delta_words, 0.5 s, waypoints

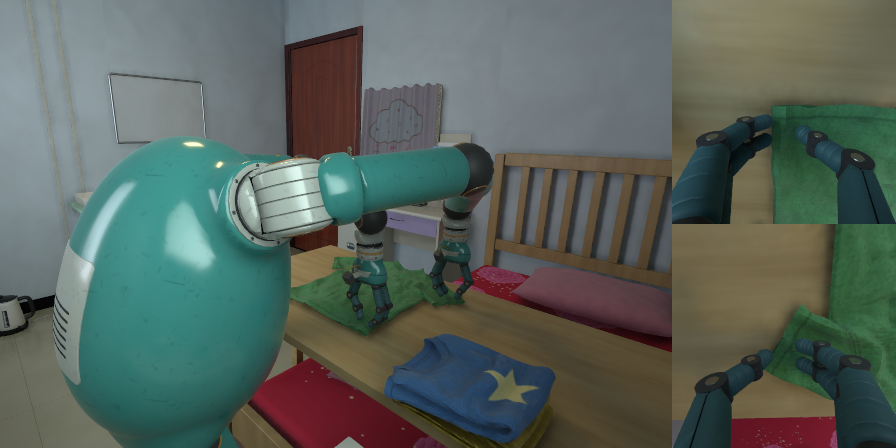R 311 418 934, 0 100 -1, -71 0 71, 24, tips 0 -21 146, 12 20 147, -12 20 147. L 76 417 790, 0 100 0, -70 0 71, 25, tips 0 22 145, 12 -21 147, -12 -20 146. Base. Camera 1273, 0 24 97, 100 -1 0

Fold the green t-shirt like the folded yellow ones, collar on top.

R right 2 down 17 away 3 tipaway 0 open 1t500500500i500500500m500500500 L right 4 down 17 away 1 tipaway 0 open 1t500500500i500500500m500500501 B500500500
